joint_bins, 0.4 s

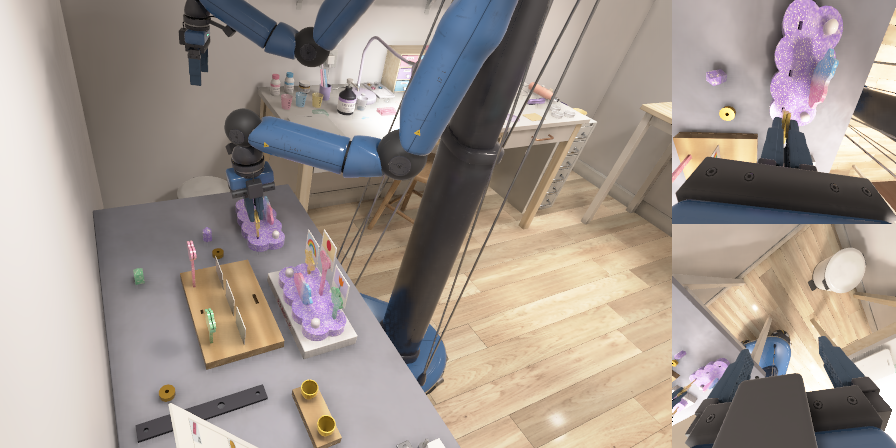R joints 19 24 90 0 -114 -11, 539 -375 249, 0 0 -100, -14 -99 0, 94. L joints -23 4 89 4 -100 124, 402 64 94, -14 -2 -99, -97 -19 14, 9. Torso joints 831. Base. Camera 464 910 742, -23 -76 -61, -97 18 14

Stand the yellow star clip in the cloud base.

128 128 128 128 128 128 255 129 129 125 128 130 127 1 128 128 128 128
